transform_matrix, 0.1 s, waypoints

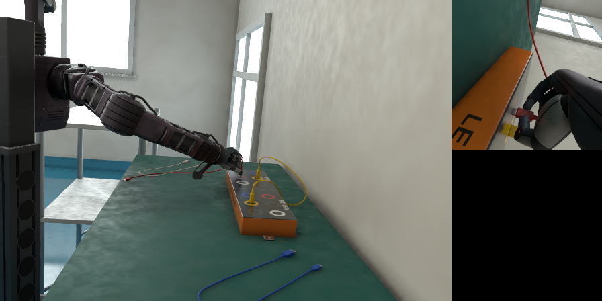R 278 -616 60, 41 -76 -50, 90 43 8, 3, tips 13 27 90, 16 47 93, 5 38 52, -8 37 46, -19 35 43. Base. Camera -920 -978 376, 92 33 -20, 35 -93 9
matrix: -0.154 0.901 0.406 0.278 0.487 0.427 -0.762 -0.616 -0.860 0.080 -0.504 0.060; gripper: 0.003; thumb: 0.013 0.027 0.090; index: 0.016 0.047 0.093; middle: 0.005 0.038 0.052; ring: -0.008 0.037 0.046; little: -0.019 0.035 0.043
base: 0.000 0.000 0.000

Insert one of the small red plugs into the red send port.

matrix: -0.165 0.902 0.398 0.278 0.481 0.426 -0.766 -0.616 -0.861 0.065 -0.504 0.059; gripper: 0.000; thumb: 0.020 0.055 0.069; index: 0.023 0.021 0.067
base: 0.000 0.000 -0.001
